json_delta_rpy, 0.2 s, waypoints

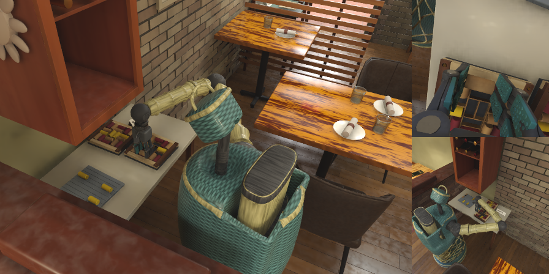R 545 -113 87, 1 1 -100, 100 10 1, 48. Base. Camera -338 755 1202, 40 -66 -64, -83 -55 5

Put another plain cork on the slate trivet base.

{"arm": {"position": {"x": -26.6, "y": -68.2, "z": -2.0}, "rotation": {"roll": -0.4, "pitch": 0.7, "yaw": -1.5}, "grip": 0.35}, "base": {"forward": 0.7, "left": 0.0, "turn_left": 0.0}}
